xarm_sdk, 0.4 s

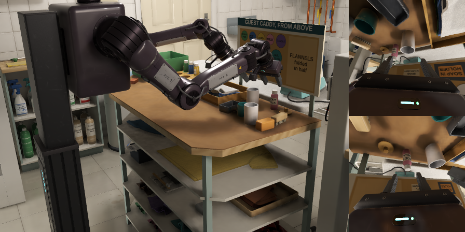R 758 -80 127, 60 24 -76, -37 93 0, 52. L 715 43 134, 56 -32 -77, 51 86 0, 77. Base. Camera -291 -1171 528, 45 83 -34, 87 -49 -4
right.set_servo_cartesian([757.7, -80.4, 127.1, 179.9, 40.2, -158.5])
right.set_gripper_position(401)
left.set_servo_cartesian([715.1, 43.2, 133.9, 179.9, 40.0, 149.5])
left.set_gripper_position(595)
base.move(0.0, 0.0, 0.0)

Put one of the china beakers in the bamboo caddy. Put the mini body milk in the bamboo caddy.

right.set_servo_cartesian([767.4, -74.7, 95.7, 179.9, 40.3, -158.5])
left.set_servo_cartesian([728.1, 36.3, 102.8, 179.8, 40.0, 149.5])
base.move(0.1, 0.2, 0.0)
